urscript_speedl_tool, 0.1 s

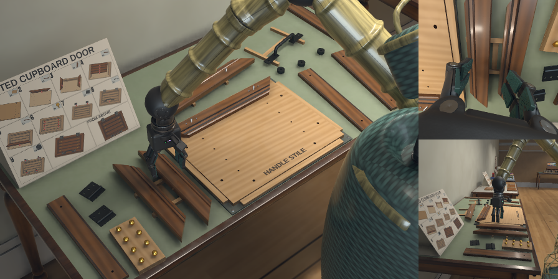R -111 1271 1184, 1 100 0, -92 1 -40, 72. Base. Camera 1361, 1 70 71, 100 -1 0

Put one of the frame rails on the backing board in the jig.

speedl(in_tool([0.091, 0.162, 0.014, -0.03, 0.00, -0.66]), a=5)
rq_move(92)
set_base([0.000, 0.000, 0.00])
